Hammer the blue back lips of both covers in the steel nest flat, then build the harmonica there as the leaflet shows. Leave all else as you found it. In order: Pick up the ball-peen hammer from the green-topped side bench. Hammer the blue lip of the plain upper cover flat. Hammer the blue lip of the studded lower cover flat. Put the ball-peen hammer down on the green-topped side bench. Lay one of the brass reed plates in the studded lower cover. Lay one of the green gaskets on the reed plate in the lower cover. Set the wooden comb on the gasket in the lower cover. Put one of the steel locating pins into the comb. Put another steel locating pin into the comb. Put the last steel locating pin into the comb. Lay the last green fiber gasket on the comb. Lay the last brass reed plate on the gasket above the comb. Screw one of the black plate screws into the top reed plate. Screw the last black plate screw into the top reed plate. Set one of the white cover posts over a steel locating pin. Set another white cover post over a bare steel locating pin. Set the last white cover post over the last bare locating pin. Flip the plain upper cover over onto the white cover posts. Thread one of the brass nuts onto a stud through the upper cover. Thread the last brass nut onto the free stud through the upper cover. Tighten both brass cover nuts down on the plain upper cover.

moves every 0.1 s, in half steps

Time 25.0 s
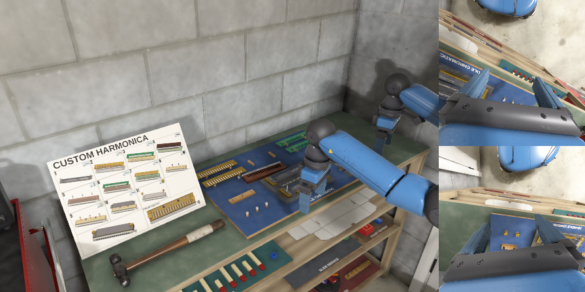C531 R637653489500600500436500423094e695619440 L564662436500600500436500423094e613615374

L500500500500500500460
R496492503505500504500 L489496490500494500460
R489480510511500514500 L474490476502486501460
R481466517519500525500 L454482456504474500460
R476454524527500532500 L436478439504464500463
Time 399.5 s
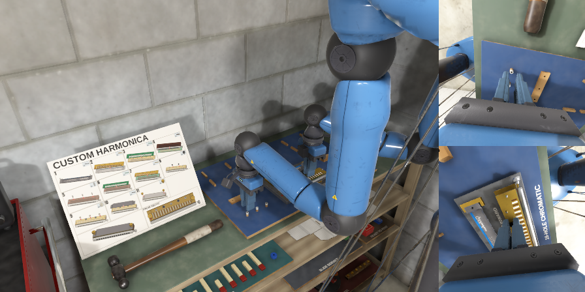C531 R577676490500600500538500407009e647631455 L518677452500600500448500586016e567632390

R500498500500500500497
R500498500500510500497
R500498500500550500500
R500500500500590500500
R500500500500604500500
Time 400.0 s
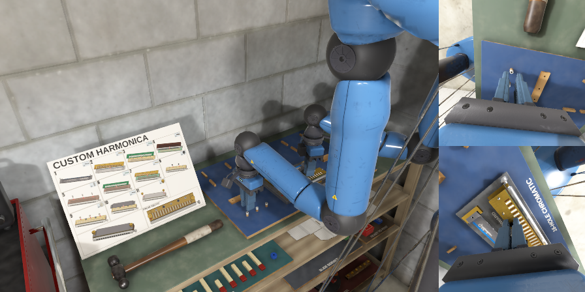C531 R577676490500600500502500400009e647631455 L518677452500600500448500586016e567632390

R501500498500606500500
R501500498500608500500
R500500500500608500500
R500500500500606500500
R500500500500606500500
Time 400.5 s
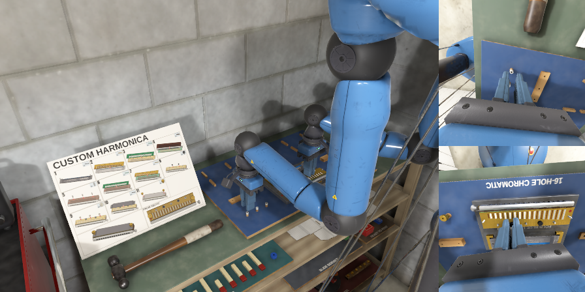C531 R577676490500600500416500446009e647631455 L518677452500600500448500586016e567632390

R500500500500608500500
R500500500500608500500
R500500500500608500500
R500500500500608500500
R500500500500608500500
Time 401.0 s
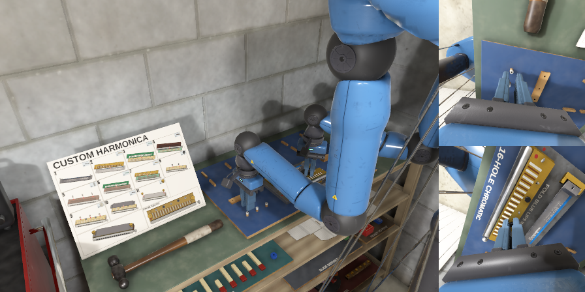C531 R577676490500600500410500544009e647631455 L518677452500600500448500586016e567632390

R500500500500608500500
R500500500500608500500
R500500500500608500497
R500500500500606500500
R500500500500596500500
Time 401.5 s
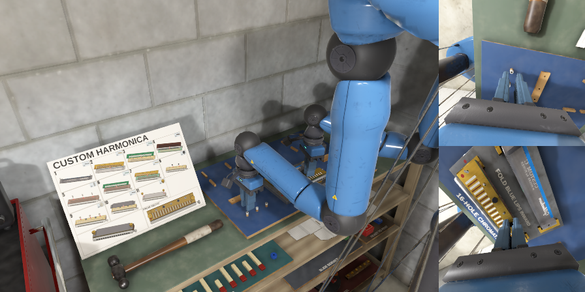C531 R577676490500600500491500600009e647631455 L518677451500600500448500586016e567632390

R500500500500558500500
R500500500500520500500
hold
hold
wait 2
R500500500500500500506 L501514498
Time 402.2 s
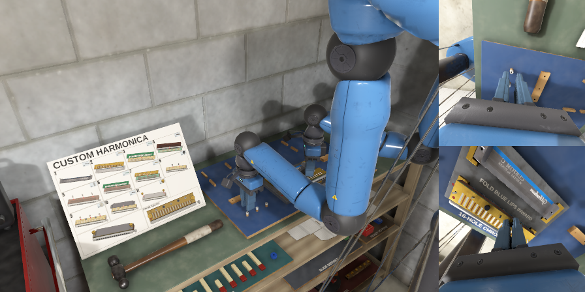C531 R577676490500600500517500598009e647631455 L518677451500600500448500586016e567632390

L503530499
L503530499
L501524498
L500514500
L500504500
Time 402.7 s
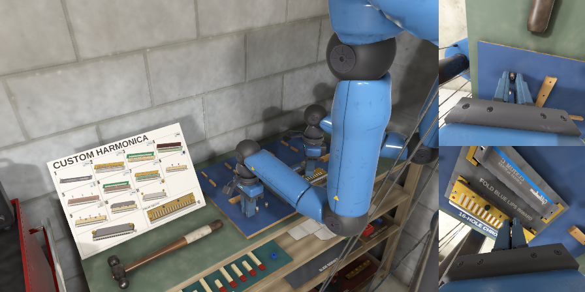C531 R577676490500600500517500598009e647631455 L519684451500600500448500586016e568631389

hold
R500500500500500500510 L500498500500500500496
R500500500500500500507
hold
L500500500500500500497
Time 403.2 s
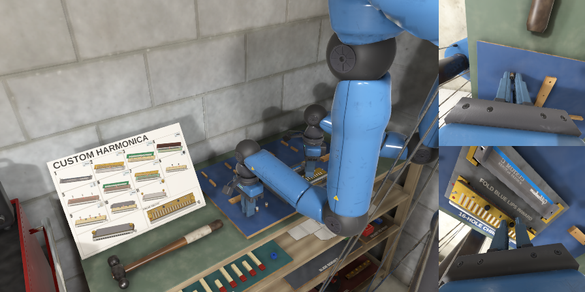C531 R577676490500600500517500598019e647631455 L519684451500600500448500586012e568631389

L500500500500500500497
hold
L500500500500500500497
hold
hold
hold
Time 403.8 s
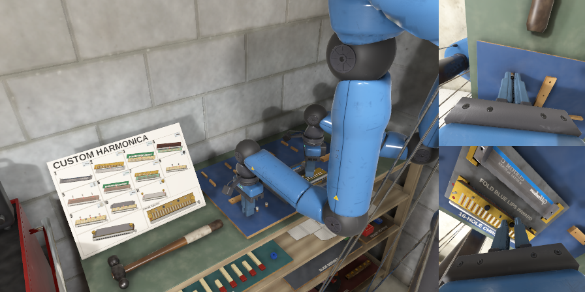C531 R577676490500600500517500598016e647631455 L518684451500600500448500586008e568631389

R502480501500498500531
R504464502500494500500
R514474509500476500500
R527490517500454500500 L500498500
R537498524500438500500 L500488500
